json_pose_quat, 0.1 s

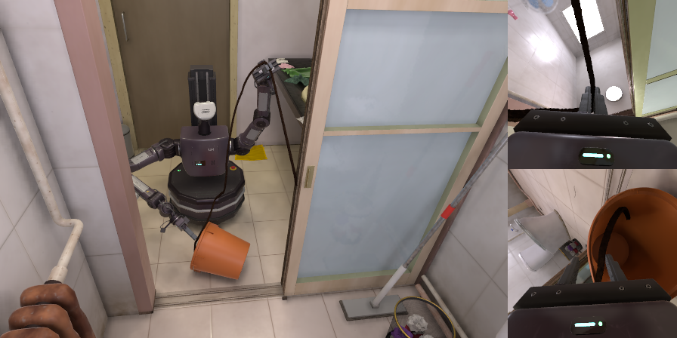R 581 -72 281, 52 68 -52, -65 -8 -76, 50. L 569 266 1174, 89 -7 46, -17 87 47, 4. Camera 1818 22 1556, -82 13 -56, 13 99 4
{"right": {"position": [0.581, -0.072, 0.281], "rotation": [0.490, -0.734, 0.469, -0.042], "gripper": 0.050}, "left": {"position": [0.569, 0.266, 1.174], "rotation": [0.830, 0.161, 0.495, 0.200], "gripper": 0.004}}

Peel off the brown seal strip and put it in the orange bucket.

{"right": {"position": [0.594, -0.065, 0.271], "rotation": [0.488, -0.729, 0.480, -0.028], "gripper": 0.044}, "left": {"position": [0.566, 0.263, 1.177], "rotation": [0.833, 0.162, 0.489, 0.200], "gripper": 0.000}}
